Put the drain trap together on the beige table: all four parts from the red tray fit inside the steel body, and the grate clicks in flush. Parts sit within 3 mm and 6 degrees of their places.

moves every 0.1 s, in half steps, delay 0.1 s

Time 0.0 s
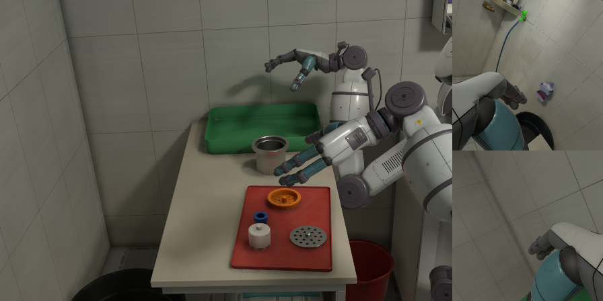C528 R534668703417542464450472582119t521486652i530630654m506630655e588755650 L527647519430551550552488585119t521513652i530370654m506370654e616675424

hold
R500498500 L500496500
R500490500e507496511 L500490500e493500502
R500480500e514490517 L500480500e490496505
R502470501e516480517 L502470499e488490507
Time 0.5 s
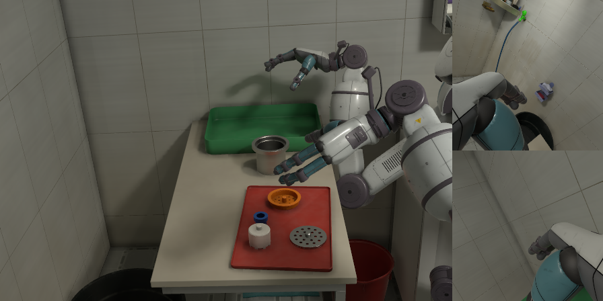C528 R534665703417543464450472582119t521486652i530630654m506630655e589754652 L527644519430550551552488584119t521513652i530370654m506370654e614675425

R502462501e513470512 L502462501e483486509
R502452499e511462514 L500454500e478484512
R500446500e509456517 L500446500e470482516
R500442500e507452519 L502442501499500502500e468480516
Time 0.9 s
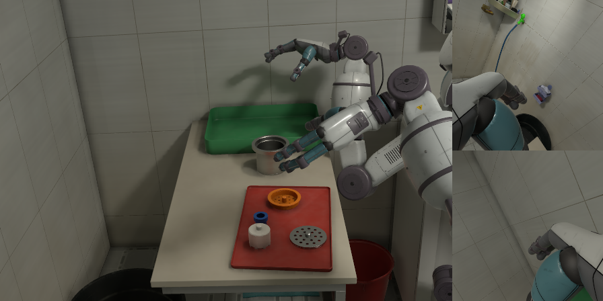C528 R535654703417543464450472582119t521486652i530630654m506630655e591746656 L528633519430550551552488584119t521513652i530370654m506370654e610672427

R500444500499500502500e507454512 L501446502e477474514
R502450501e507458506 L500452500e484470510
R500456500e507460504 L500456500e487468509
R500458500e507460504 L500458500e492468506
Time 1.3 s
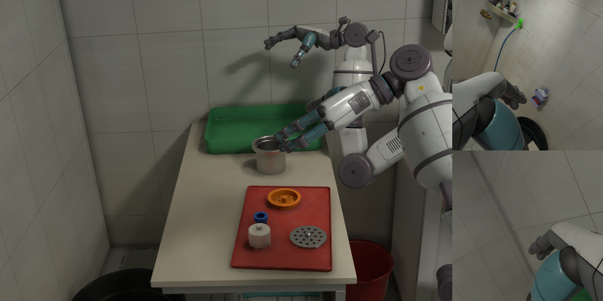C528 R535645703417542464450472582119t521486652i530630654m506630655e593737658 L528624519430550551552488584119t521513652i530370654m506370654e606666430

R500456500e507460504 L500456500e491468508
R500456500e510458503 L500458500e494466507
R500454500e510456503 L500454500e496464505
R502452501e510454503 L502452501e494462507
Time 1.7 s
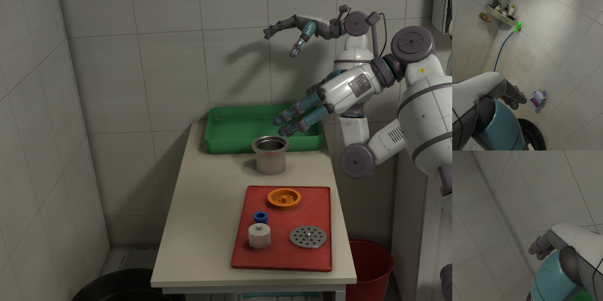C528 R535635703417542464450472582119t521486652i530630654m506630655e594728659 L528614519430550551552488584119t521513652i530370654m506370654e605659431

R502450499e508452502 L502450501e494460507
R500452500e511456499 L500454500e498462506
R500450500e510454501 L501450498e496460505
R502450501501500502500e513454500 L502452499e501460504
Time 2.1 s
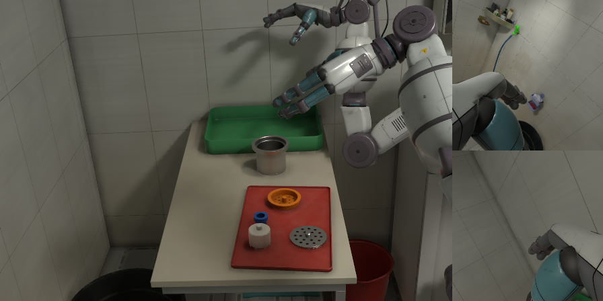C528 R535624703417542464450472582119t521486652i530630654m506630655e596718659 L528603519430550551552488584119t521513652i530370654m506370654e604651432

R502452499e513454498 L502452501e501460504
R502456501e514456496 L502454501501500502500e500464506
R500454500e513452498 L500454500e500464506
R500458500e518454497 L500458500e502464507
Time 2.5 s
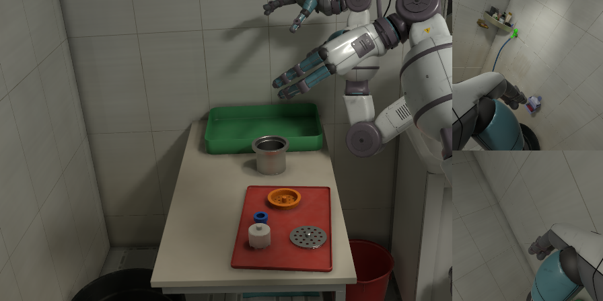C528 R535615703416541464451471582119t521486652i530630654m506630655e599708659 L528594519429549551553488584119t521513652i530370654m506370654e604643433

R501458498e521454494 L502458501e505462506
R502456499e521452494 L502458499e504462507
R502460501e523454492 L502460499e506464508
R500460500e525454493 L500460500e503466509
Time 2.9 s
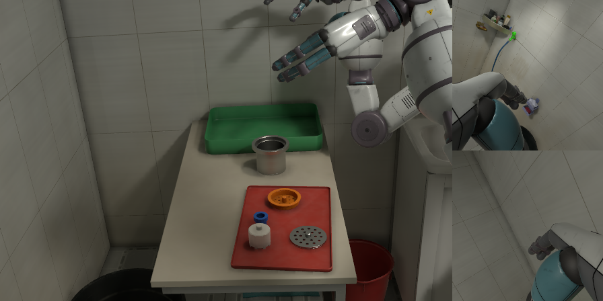C528 R535607703416541464451471582119t521486652i530630654m506630655e603699657 L529586519429549551553488584119t521514652i530370654m506370654e605636435

R498464499e530456490 L498464501e502470513
R498472499e535460488 L496470501499500498500e507474512
R498484501499500498500e538468484 L496482501e513480512
R496496501e530482492 L496494501e504496514
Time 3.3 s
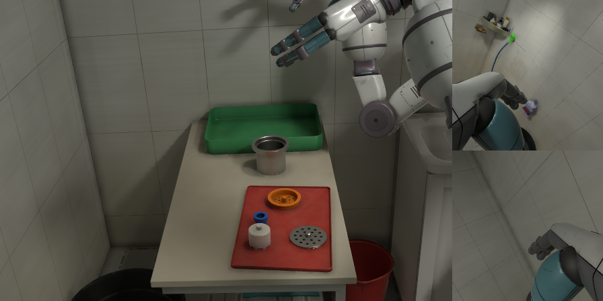C528 R535601703417541464450471582119t521486652i530630654m506630655e610691655 L528580519430550551553488584119t521514652i530370654m506370654e607630437

R496506501499500498500e519496499 L494504500499498498500e493510515
R496512501 Le486512512
R498496501 L498498501
hold
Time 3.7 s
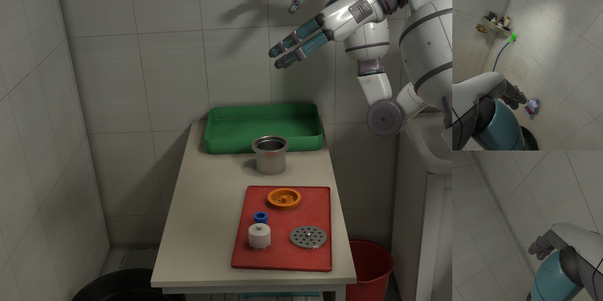C528 R534603703417542463450473582119t521486652i530630654m506630655e612691655 L527582519430551550552488585119t521514652i530370654m506370654e606632439

hold
hold
Li499500500m500506500
Li496500500m500535495
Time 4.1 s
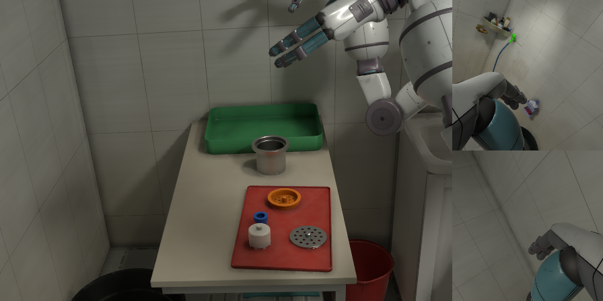C528 R534602703417542463450473582119t521486652i530630654m506630655e612691655 L527581519430551550552488585119t521514652i529370654m506373654e606632439

Li494500499m501565470
Li493500499m502564449
Lm503540446
Lm502514466
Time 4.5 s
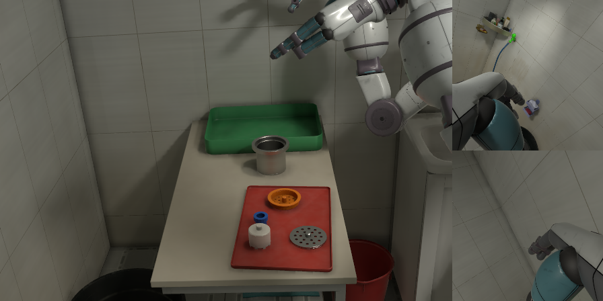C528 R534602703417542463450473582119t521486652i530630654m506630655e612691655 L527581519430551550552488585087t521514652i522371653m508442607e606632439

hold
Lm500501496
Lt500499500i500505502
L498510506t500496501i500511502e509494492
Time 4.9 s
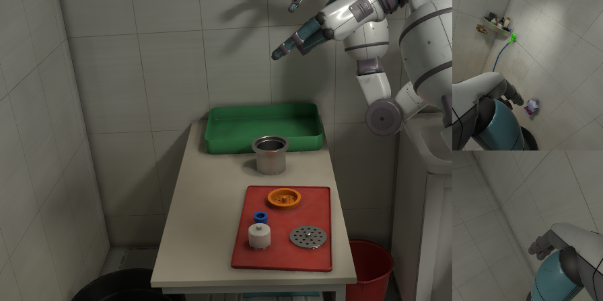C528 R534602703417542463450473582119t521486652i530630654m506630655e612691655 L527581519430551550552488585085t521514652i522371653m508446594e606632439

L495526515t500493502i500514502e520486483
L492548527497504497500t500491501i500514500e517492486
L489566536493506496500t500489501i500511500e506510500
L482582545486508492500t500489500i500510500e493524510
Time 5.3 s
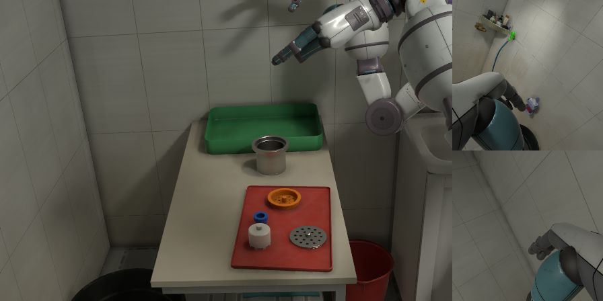C528 R534602703417542463450473582119t521486652i530630654m506630655e612691655 L526591524432553550553489584066t522503654i522389655m508446593e608632437

L481584549480512490500t499490499i499510500
L481588551477516487500t500490500i500511500
L481590551475516486500t500490500i500511500
L481586551475516486500t500490500i500511500
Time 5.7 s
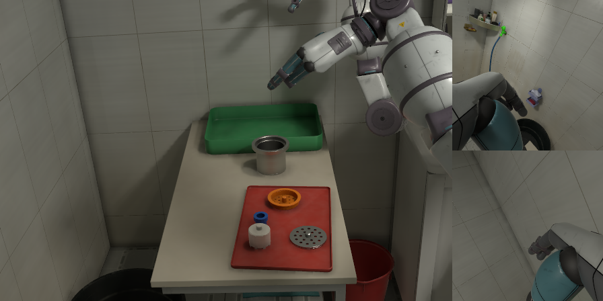C528 R534602703417542464450472582119t521486652i530630654m506630655e612690655 L522611535443568546562499579045t522490654i522403655m508446593e604637442

L481586551475516486500t500490500i501511500
L481586551475516486500t500490500i501511500e470522531
L483588551475514486500t500490500i501512500e469520533
L482588553477514487500t500490500i501512500e468522536
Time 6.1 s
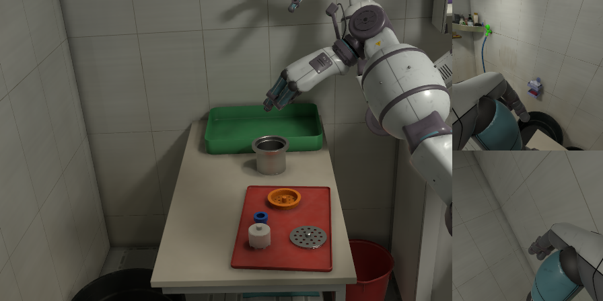C528 R534602703417542464450473582119t521486652i530630654m506630655e612691655 L518630546455581538570505571026t521478654i523417655m508446593e598642449

L480586552477516487500t500490500i501508500
L481590551475516484500t500489500i501505500
L481590551475516486500t500489500i500503500
L481588551475516486500t500489500
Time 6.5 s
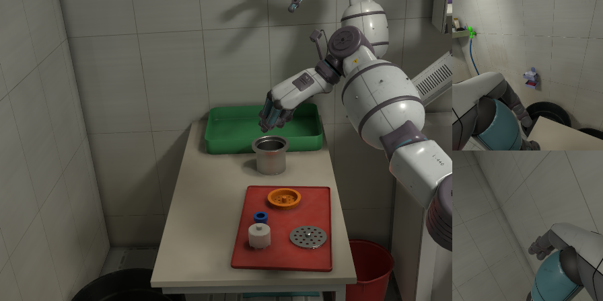C528 R534602703417542464450472582119t521486652i530630654m506630655e612690655 L515649556468591527578510561010t521465654i524424655m508446593e592648457

L483590551475516486500t500495498i501508498m500500499e472520546
L483590551475514486500t500499500i500501500e471518548
L481590551477514487500t500498500e472518550
L481592551477516487500t501493499i501504499e472522552
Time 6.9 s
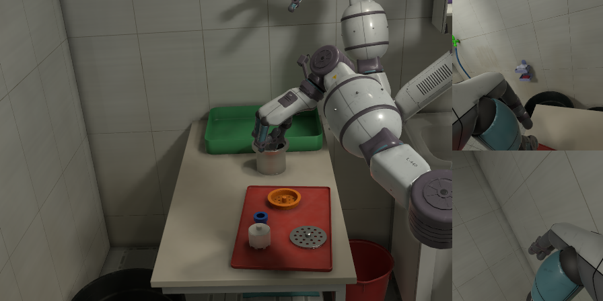C528 R534602703417542464450472582119t521486652i530630654m506630655e612690655 L512666564478597515585511552005t521462653i524427655m508446592e586652468

L481592549475516486500t499500500i500498500e474522553
L482594547476514489500t500499500m500500501e476524553
L482592547480512490500i499496501e481524551
L485592542486510492500e489528545
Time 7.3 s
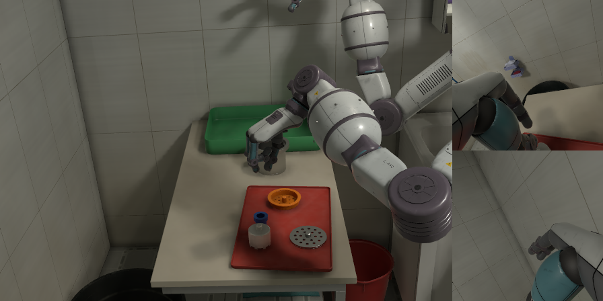C528 R534602703417542464450472582119t521486652i530630654m506630655e612690655 L508686574489599500590510541003t522459653i524425655m508446593e580657479

L487586536493506496500e495530536
L489572524e503526524
L494558513
L496530505
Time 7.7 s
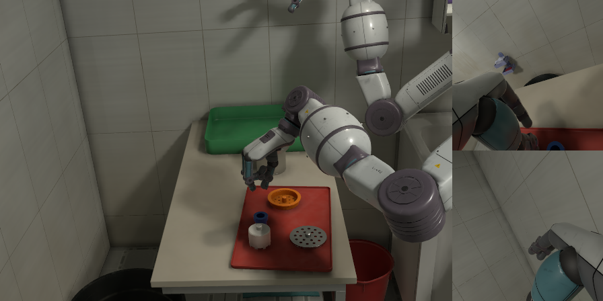C528 R534602703417542464450472582119t521486652i530630654m506630655e612690655 L506702579491600497592510539003t522459653i524425655m508446593e580662485

hold
L500502500
hold
hold
L498512499
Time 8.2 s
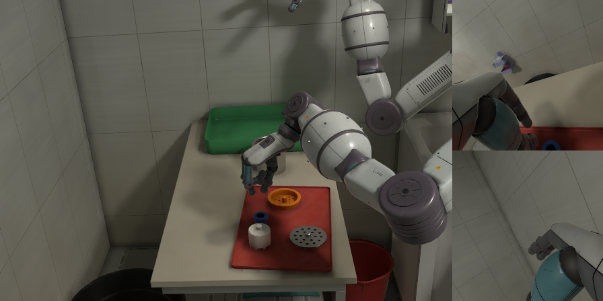C528 R534602703417542463450472582119t521486652i530630654m506630655e612690655 L506702579490599497592510539003t522459653i524425655m508446593e581663485

L494528500
L492546500498500499500
L489554501
L489558501e507516504
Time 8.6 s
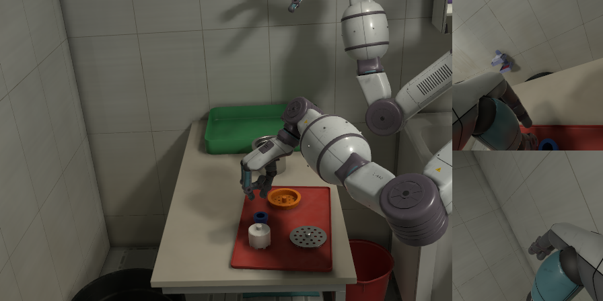C528 R534602703417542463450472582119t521486652i530630654m506630655e612690655 L505709579491600496592510539003t522459653i524425655m508446593e582666487

L490560499e508514502
L492552500
L496540499
L498526499
